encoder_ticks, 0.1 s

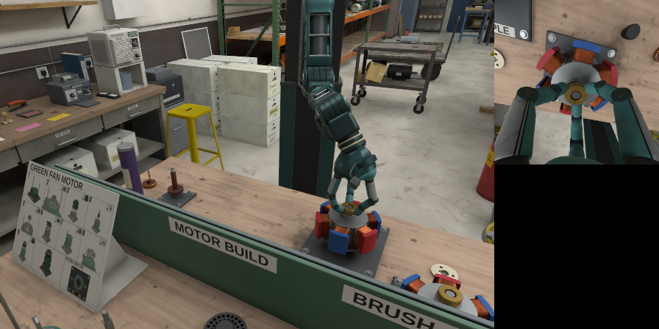R joints -7 16 82 30 -70 131, 513 107 897, 0 0 -100, -60 -80 0, 31, tips 0 -24 151, 20 11 152, -20 12 151. Torso joints 809. Base. Camera 1219 -12 1383, -87 -17 -47, -17 98 -3
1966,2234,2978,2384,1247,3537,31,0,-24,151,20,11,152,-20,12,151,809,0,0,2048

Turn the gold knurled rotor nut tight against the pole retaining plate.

1961,2229,2987,2365,1261,3575,16,0,8,134,-18,-10,122,17,-9,123,809,0,0,2048
